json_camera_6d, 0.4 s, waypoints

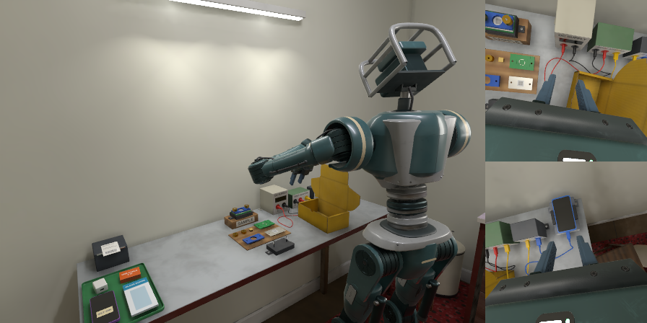R 602 42 1646, -21 77 60, 84 -17 51, 41. L 264 100 1330, -16 79 59, 89 -14 44, 40. Base. Camera 629, -4 -97 -23
{"right": {"position": [0.602, 0.042, 1.646], "rotation": [-0.494, -0.617, 0.613, 0.843, -0.165, 0.512], "gripper": 0.041}, "left": {"position": [0.264, 0.100, 1.330], "rotation": [-0.428, -0.591, 0.683, 0.889, -0.141, 0.435], "gripper": 0.040}, "base": [0.000, 0.000, 0.000]}

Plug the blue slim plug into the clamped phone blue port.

{"done": true}
